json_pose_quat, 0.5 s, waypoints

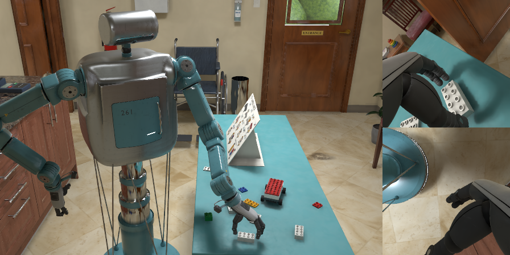R -3 -303 767, -73 41 -55, 45 -33 -83, 96, tips 15 -12 123, 21 106 124, 4 106 125. L 528 272 751, -1 0 -100, -65 -76 0, 71, tips 15 -5 124, 21 -90 125, 4 -91 125. Base. Camera 1469 -447 1707, -82 42 -40, 46 89 0
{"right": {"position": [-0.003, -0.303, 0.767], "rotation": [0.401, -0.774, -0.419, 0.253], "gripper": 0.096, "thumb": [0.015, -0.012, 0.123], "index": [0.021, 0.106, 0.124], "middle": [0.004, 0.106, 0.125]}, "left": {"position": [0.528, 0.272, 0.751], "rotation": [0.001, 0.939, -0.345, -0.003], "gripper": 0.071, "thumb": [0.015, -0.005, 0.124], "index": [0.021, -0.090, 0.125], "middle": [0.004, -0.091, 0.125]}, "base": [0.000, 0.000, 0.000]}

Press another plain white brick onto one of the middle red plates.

{"right": {"position": [-0.004, -0.303, 0.767], "rotation": [0.400, -0.775, -0.418, 0.254]}, "left": {"position": [0.528, 0.272, 0.741], "rotation": [0.001, 0.938, -0.345, -0.002], "gripper": 0.046, "thumb": [0.015, -0.013, 0.124], "index": [0.021, -0.082, 0.125], "middle": [0.004, -0.082, 0.125]}, "base": [-0.001, 0.000, 0.000]}
